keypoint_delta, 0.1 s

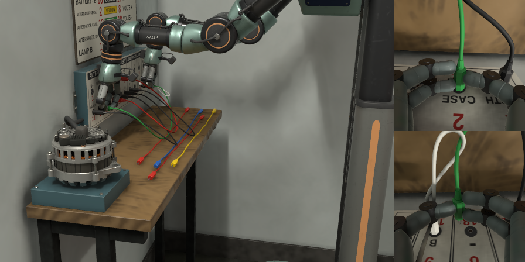R -168 369 1703, -15 99 3, -18 1 -98, 6, tips 0 -12 130, 12 11 131, -12 11 131. L -265 371 1390, -14 99 3, -23 0 -97, 7, tips 0 13 128, 12 -12 130, -12 -11 130. Base. Camera 501, 0 30 95, 100 -1 0

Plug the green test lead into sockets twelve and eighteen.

R503497495501500499502501511t500517488i500485491m500485491 L500500499500501495502501504t500502500i500499500m500499500 B500500500
